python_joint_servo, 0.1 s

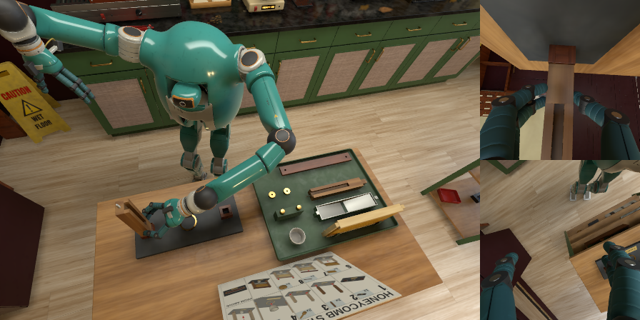R joints 110 91 -60 111 122 -113 -36, 343 -306 1207, 0 0 -100, 0 100 0, 126, tips 0 -75 146, 12 74 147, -12 74 147. L joints 82 48 -77 79 -56 23 46, 625 0 960, 38 -79 -49, 90 43 -1, 35, tips 0 26 145, 12 -26 146, -12 -26 146. Torso joints 475. Base. Camera 794 301 1742, -53 -5 -85, -19 98 6
right.servo_j([1.924, 1.582, -1.047, 1.931, 2.133, -1.964, -0.637])
right.gripper.move(0.126)
right.move_thumb(0.000, -0.075, 0.146)
right.move_index(0.012, 0.074, 0.147)
right.move_middle(-0.012, 0.074, 0.147)
left.servo_j([1.426, 0.837, -1.339, 1.383, -0.971, 0.394, 0.797])
left.gripper.move(0.035)
left.move_thumb(0.000, 0.026, 0.145)
left.move_index(0.012, -0.026, 0.146)
left.move_middle(-0.012, -0.026, 0.146)
torso.move(0.475)
base.move(0.000, 0.000, 0.000)

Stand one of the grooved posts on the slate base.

left.gripper.move(0.039)
left.move_thumb(0.000, 0.029, 0.145)
left.move_index(0.012, -0.029, 0.146)
left.move_middle(-0.012, -0.029, 0.146)
